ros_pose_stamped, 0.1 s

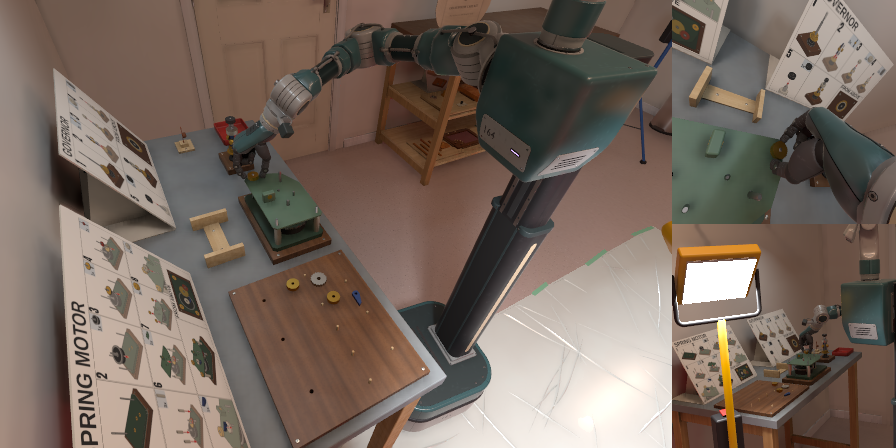R 542 -302 95, -1 1 -100, 98 -21 -1, 18, tips 16 24 125, 16 69 125, 7 45 69, -10 42 62, -21 40 56. Base. Camera 658 471 671, -30 -65 -70, -93 36 7
pose: {position: {x: 0.5421, y: -0.3021, z: 0.0955}, orientation: {x: -0.779, y: -0.627, z: 0.003, w: 0.006}}
gripper: {position: 0.0179}
thumb: {thumb_x: 0.0158, thumb_y: 0.0240, thumb_z: 0.1246}
index: {index_x: 0.0157, index_y: 0.0688, index_z: 0.1253}
middle: {middle_x: 0.0067, middle_y: 0.0450, middle_z: 0.0689}
ring: {ring_x: -0.0097, ring_y: 0.0419, ring_z: 0.0619}
little: {little_x: -0.0211, little_y: 0.0405, little_z: 0.0561}
base: {forward: 0.0000, left: 0.0000, turn_left: 0.000}

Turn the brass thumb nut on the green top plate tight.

pose: {position: {x: 0.5422, y: -0.3025, z: 0.0956}, orientation: {x: -0.780, y: -0.626, z: 0.004, w: 0.006}}
gripper: {position: 0.0145}
thumb: {thumb_x: 0.0008, thumb_y: 0.0280, thumb_z: 0.1247}
index: {index_x: 0.0287, index_y: 0.0648, index_z: 0.1253}
middle: {middle_x: 0.0066, middle_y: 0.0449, middle_z: 0.0690}
ring: {ring_x: -0.0097, ring_y: 0.0418, ring_z: 0.0620}
little: {little_x: -0.0207, little_y: 0.0406, little_z: 0.0561}
